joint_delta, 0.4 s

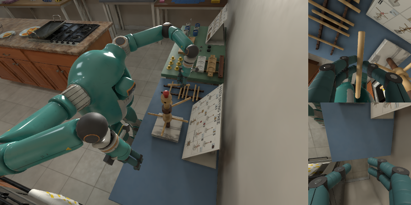R joints 132 108 -103 116 109 -91 33, 368 -400 380, 18 0 -98, 98 0 18, 34, tips 0 -26 146, 12 25 146, -12 25 147. L joints 87 63 -69 99 -73 90 -11, 435 188 223, -20 -13 -97, 43 -90 3, 7, tips 0 13 145, 12 -11 147, -12 -12 146. Torso joints 479. Base. Camera 549 -512 902, -27 58 -77, 95 31 -10

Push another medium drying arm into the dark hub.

R503503503501501497500499t500500500i500500500m500499500 L593359505391444514273493t500490496i500508497m500507497 T499
